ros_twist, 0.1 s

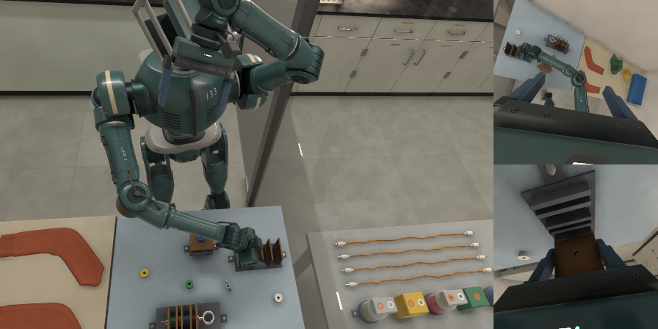R 515 140 53, 10 53 -84, -98 21 1, 75. L 343 -48 654, 43 -35 -83, -13 -93 33, 110. Base. Camera 805 -149 1153, -49 27 -83, 32 94 12

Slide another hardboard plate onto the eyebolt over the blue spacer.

right_twist: {linear: {x: 0.003, y: -0.011, z: 0.066}, angular: {x: 0.00, y: -0.22, z: 0.30}}
right_gripper: {position: 0.065}
left_twist: {linear: {x: 0.000, y: 0.000, z: 0.000}, angular: {x: 0.00, y: 0.00, z: 0.00}}
left_gripper: {position: 0.110}
cmd_vel: {linear: {x: 0.000, y: 0.000}, angular: {z: 0.00}}
